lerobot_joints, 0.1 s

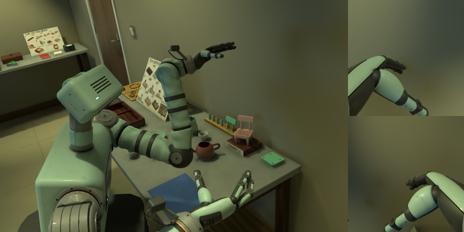R joints 9 61 47 133 -98 49 -96, 425 -302 412, 30 94 17, 95 -30 -4, 81, tips 13 -10 103, 18 89 104, 3 90 105. L joints 87 -12 29 126 15 -102 102, 564 178 523, 79 -59 16, -59 -81 -6, 81, tips 13 10 103, 18 -89 104, 3 -90 105. Torso joints 163. Base. Camera 334 -787 802, 3 89 -45, 99 -10 -14
{"right_j1.pos": 9.2, "right_j2.pos": 61.5, "right_j3.pos": 46.5, "right_j4.pos": 132.8, "right_j5.pos": -97.6, "right_j6.pos": 49.2, "right_j7.pos": -96.4, "right_grip.pos": 100, "right_thumb_x.pos": 12.6, "right_thumb_y.pos": -10.4, "right_thumb_z.pos": 103.3, "right_index_x.pos": 17.8, "right_index_y.pos": 89.0, "right_index_z.pos": 104.3, "right_middle_x.pos": 3.4, "right_middle_y.pos": 89.6, "right_middle_z.pos": 105.3, "left_j1.pos": 86.7, "left_j2.pos": -12.1, "left_j3.pos": 28.7, "left_j4.pos": 125.6, "left_j5.pos": 15.0, "left_j6.pos": -101.6, "left_j7.pos": 101.6, "left_grip.pos": 100, "left_thumb_x.pos": 12.7, "left_thumb_y.pos": 10.3, "left_thumb_z.pos": 103.3, "left_index_x.pos": 17.8, "left_index_y.pos": -89.0, "left_index_z.pos": 104.3, "left_middle_x.pos": 3.4, "left_middle_y.pos": -89.5, "left_middle_z.pos": 105.3, "t1.pos": 163.1, "forward.pos": 0.0, "left.pos": 0.0, "turn_left.pos": 0.0}

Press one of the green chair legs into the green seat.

{"right_j1.pos": 9.2, "right_j2.pos": 61.4, "right_j3.pos": 46.6, "right_j4.pos": 132.8, "right_j5.pos": -97.5, "right_j6.pos": 49.2, "right_j7.pos": -96.4, "right_grip.pos": 100, "right_thumb_x.pos": 12.6, "right_thumb_y.pos": -10.3, "right_thumb_z.pos": 103.3, "right_index_x.pos": 17.8, "right_index_y.pos": 89.0, "right_index_z.pos": 104.3, "right_middle_x.pos": 3.4, "right_middle_y.pos": 89.6, "right_middle_z.pos": 105.3, "left_j1.pos": 86.7, "left_j2.pos": -12.1, "left_j3.pos": 28.7, "left_j4.pos": 125.6, "left_j5.pos": 15.0, "left_j6.pos": -101.6, "left_j7.pos": 101.6, "left_grip.pos": 100, "left_thumb_x.pos": 12.7, "left_thumb_y.pos": 10.2, "left_thumb_z.pos": 103.3, "left_index_x.pos": 17.8, "left_index_y.pos": -89.0, "left_index_z.pos": 104.3, "left_middle_x.pos": 3.4, "left_middle_y.pos": -89.4, "left_middle_z.pos": 105.3, "t1.pos": 163.1, "forward.pos": 0.0, "left.pos": 0.0, "turn_left.pos": 0.0}
